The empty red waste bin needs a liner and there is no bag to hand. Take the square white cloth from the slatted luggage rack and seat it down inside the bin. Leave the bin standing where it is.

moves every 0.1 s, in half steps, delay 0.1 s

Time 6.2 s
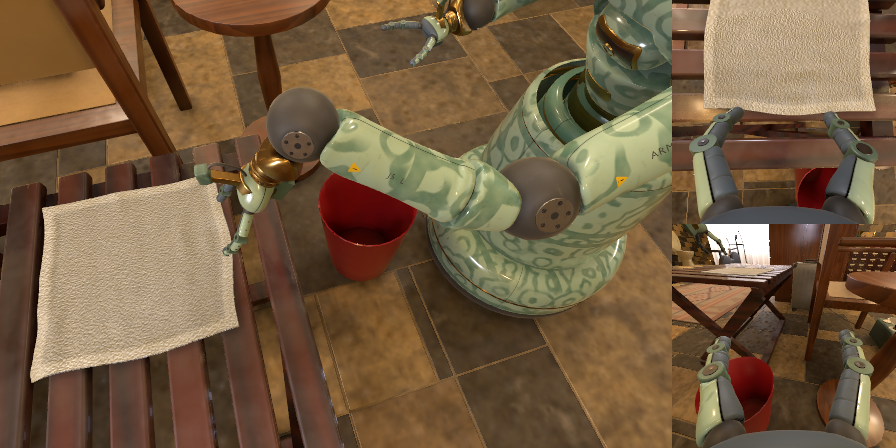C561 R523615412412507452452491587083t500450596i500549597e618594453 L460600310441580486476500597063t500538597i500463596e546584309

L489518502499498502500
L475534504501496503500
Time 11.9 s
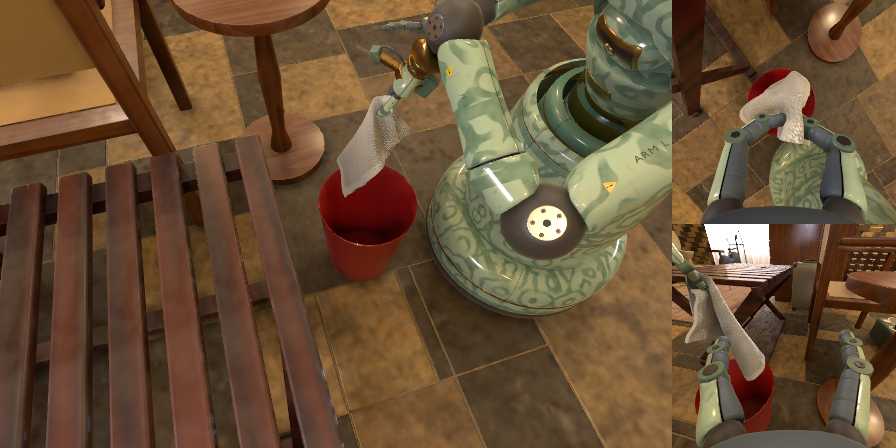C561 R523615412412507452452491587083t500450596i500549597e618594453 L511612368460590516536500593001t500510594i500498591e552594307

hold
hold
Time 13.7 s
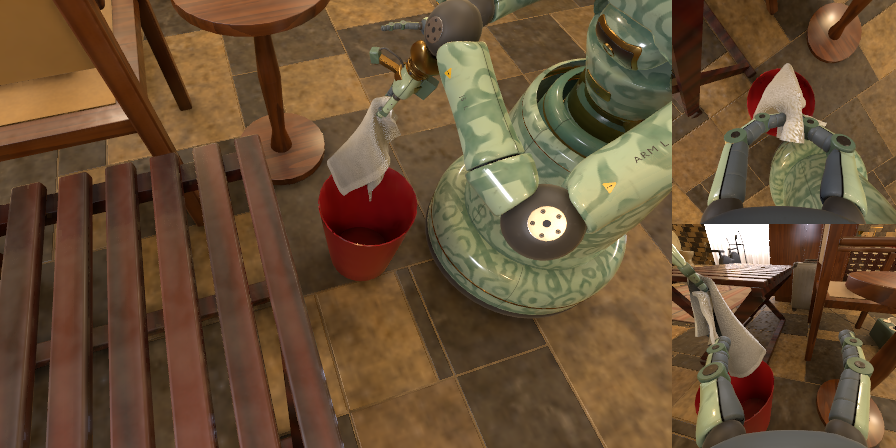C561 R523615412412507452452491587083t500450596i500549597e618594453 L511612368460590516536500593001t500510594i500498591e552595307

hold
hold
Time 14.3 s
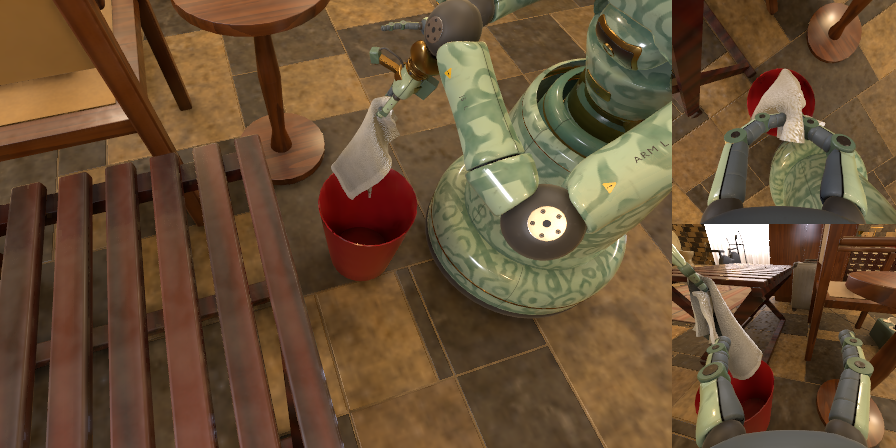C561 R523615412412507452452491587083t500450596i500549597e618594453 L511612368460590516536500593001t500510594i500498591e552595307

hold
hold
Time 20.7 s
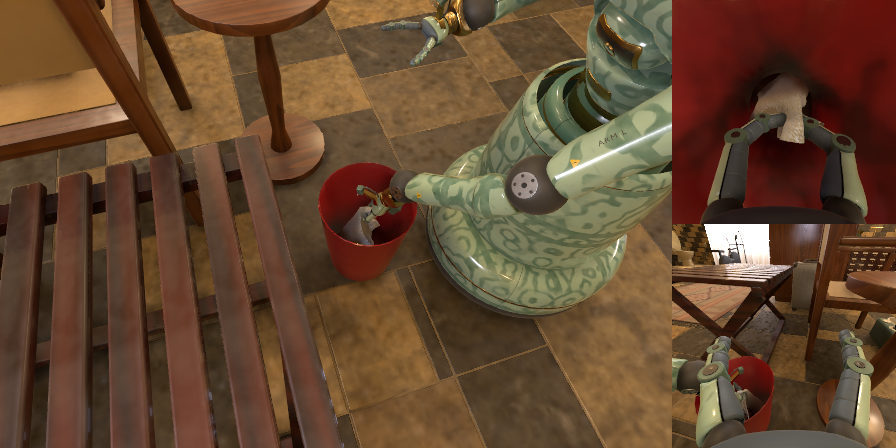C561 R523615412412507452452491587083t500450596i500549597e618594453 L511695368460590516537500593001t500510594i500498591e567614333

hold
hold
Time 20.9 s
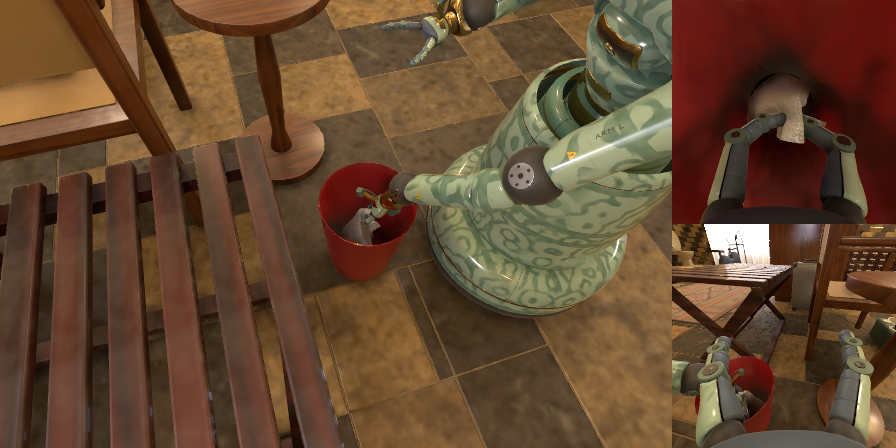C561 R523615412412507452452491587083t500450596i500549597e618594453 L511697368460590516537500593001t500510594i500498591e566613337

hold
hold
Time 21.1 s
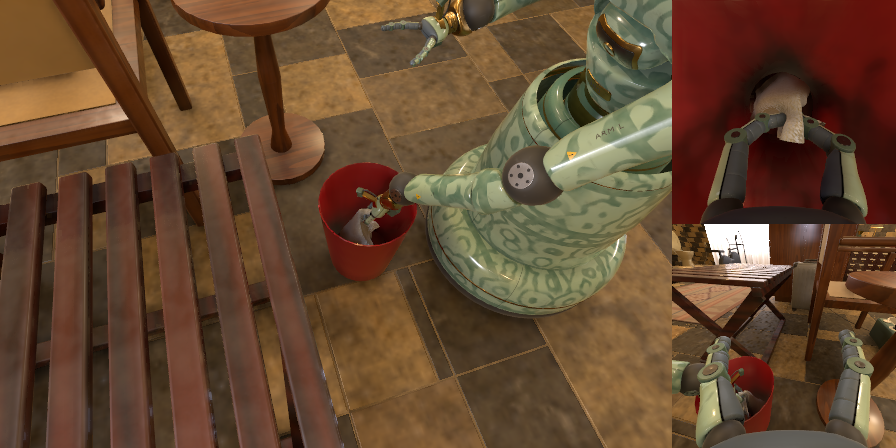C561 R523615412412507452452491587083t500450596i500549597e618594453 L511697368460590516537500593001t500510594i500498591e566613337

hold
hold
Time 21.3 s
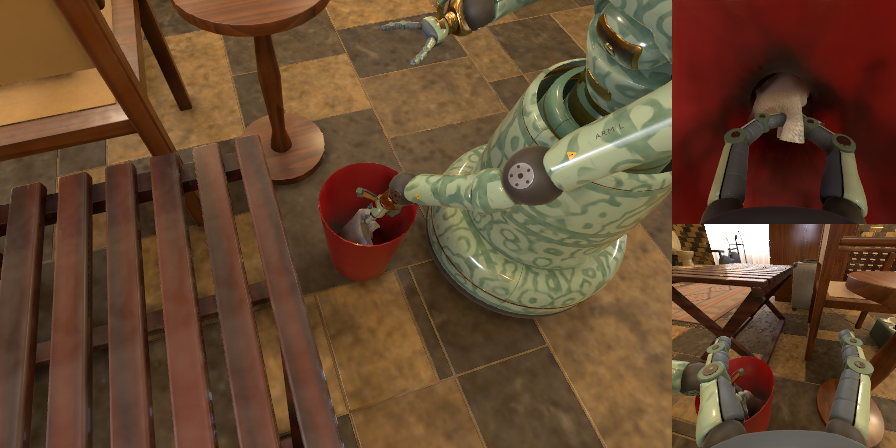C561 R523615412412507452452491587083t500450596i500549597e618594453 L511697368460590516537500593001t500510594i500498591e566613337

hold
hold
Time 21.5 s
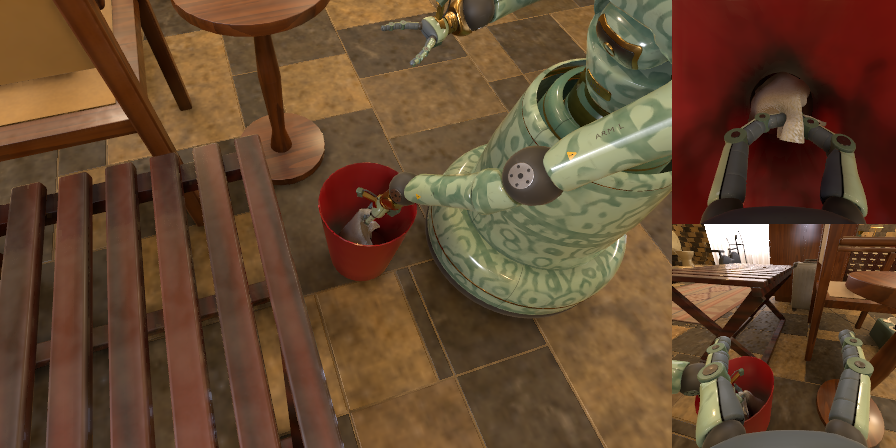C561 R523615412412507452452491587083t500450596i500549597e618594453 L511697368460590516537500593001t500510594i500498591e566613337

hold
hold
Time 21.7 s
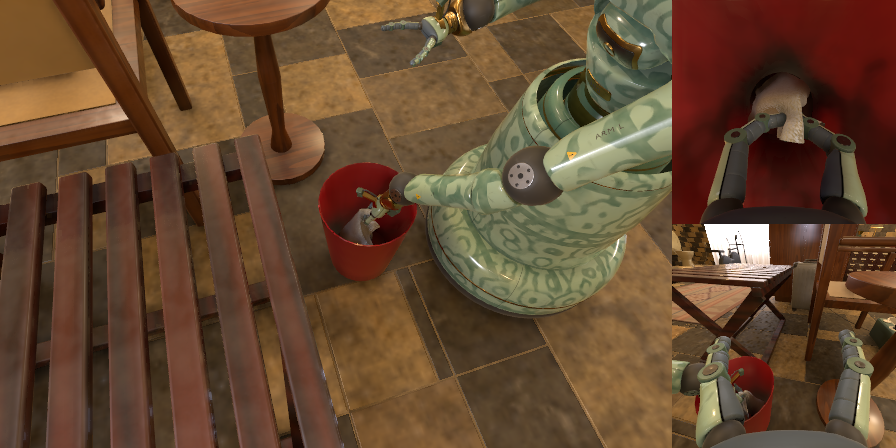C561 R523615412412507452452491587083t500450596i500549597e618594453 L511697368460590516537500593001t500510594i500498591e566613337

hold
hold
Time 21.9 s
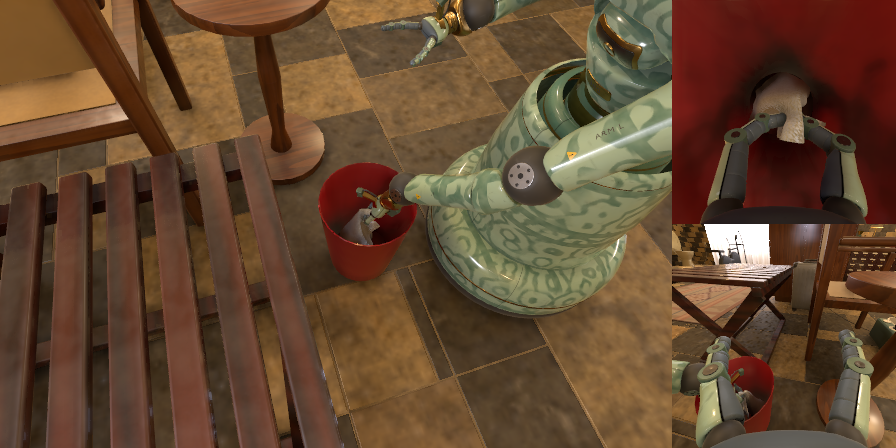C561 R523615412412507452452491587083t500450596i500549597e618594453 L511697368460590516537500593001t500510594i500498591e566613337

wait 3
Lt500478486i500523482
Lt500501501i500499502
Lt500523502i500470506
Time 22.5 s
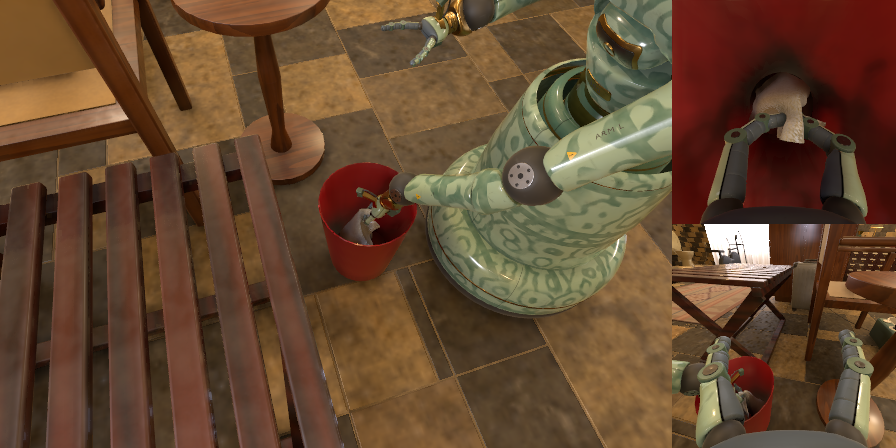C561 R523615412412507452452491587083t500450596i500549597e618594453 L511697368460590516537500593001t500510594i500498591e566613337

Lt500527501i500463505
Lt500526500i500463502
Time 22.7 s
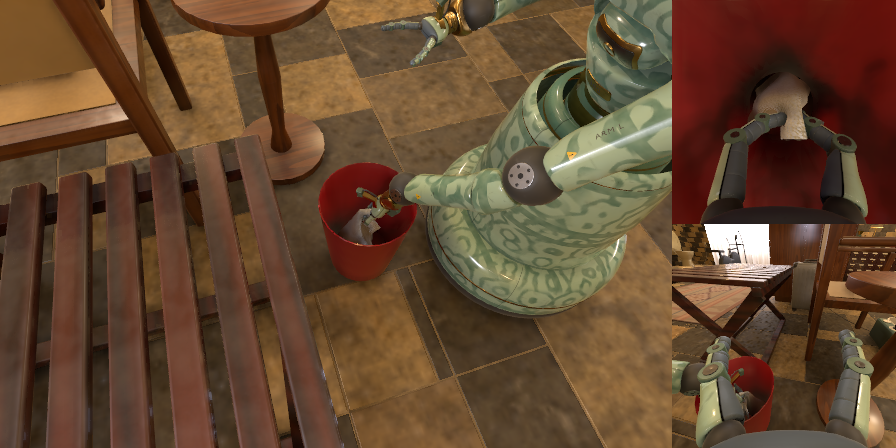C561 R523615412412507452452491587083t500450596i500549597e618594453 L511697368460590516537500593009t500515596i500495594e566613337

Lt500511499i500482499
Lt500502500i500495499
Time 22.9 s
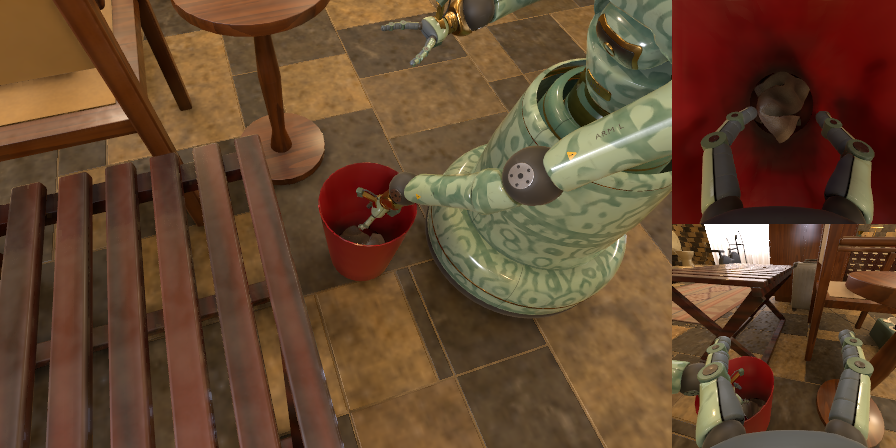C561 R523615412412507452452491587083t500450596i500549597e618594453 L511697368460590516537500593056t500535596i500468598e566613337

L502496501i500501500
L502482501
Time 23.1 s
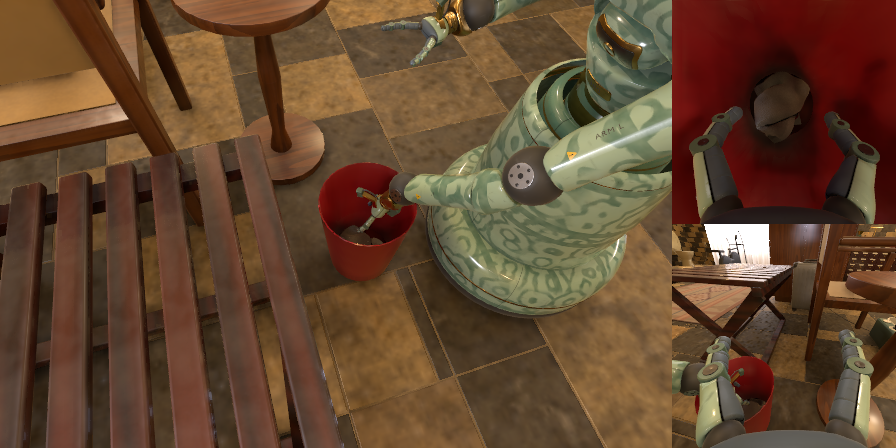C561 R523615412412507452452491587083t500450596i500549597e618594453 L511697368460590516537500593065t500538596i500462597e566613337

L502462501
L501438498e503500429
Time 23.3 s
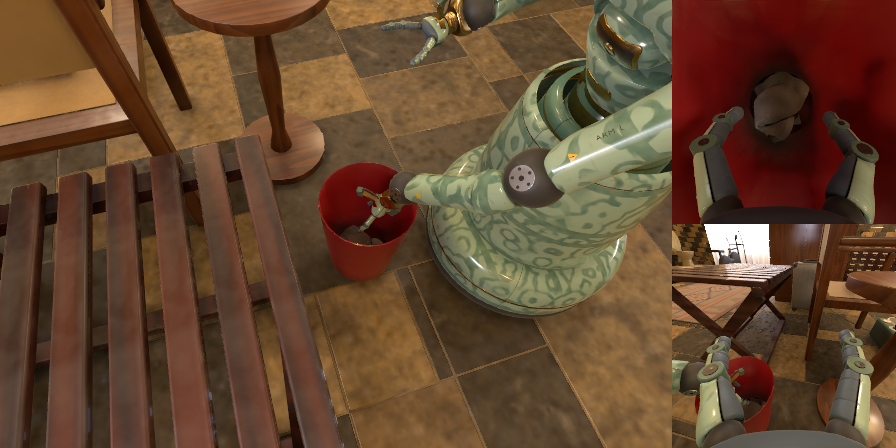C561 R523615412412507452452491587083t500450596i500549597e618594453 L511695368461590516537500593063t500537596i500463597e567614335

L501418498e500494426
L503402499e498488432
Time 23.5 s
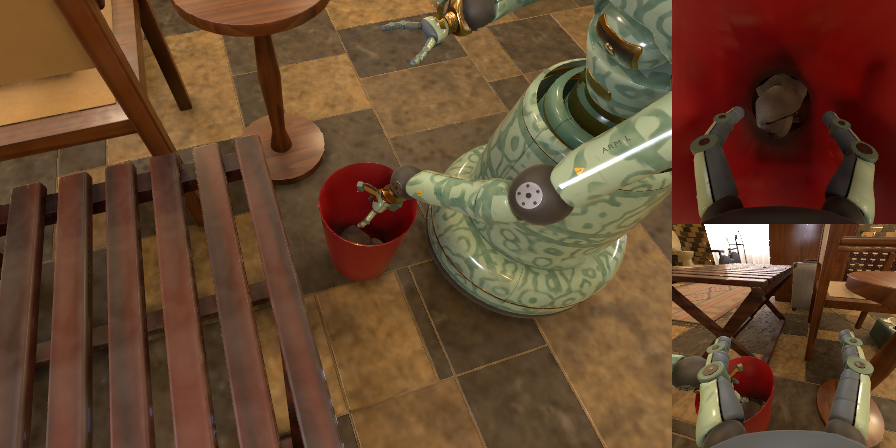C561 R523615412412507452452491587083t500450596i500549597e618594453 L511689368460590516537500593063t500537596i500463597e567614327

L502390501e495484441
L501386503e489480452
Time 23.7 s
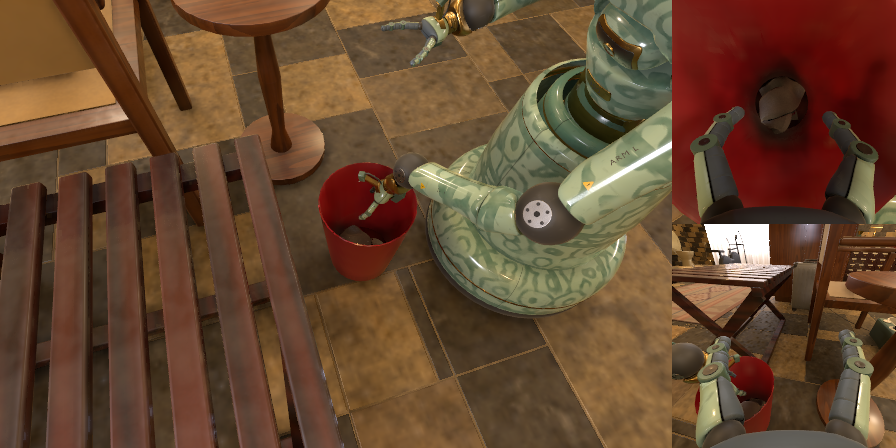C561 R523615412412507452452491587083t500450596i500549597e618594453 L511679368460590516536500593063t500537596i500463597e567613319

L501390503e486478461
L502406501e484478473
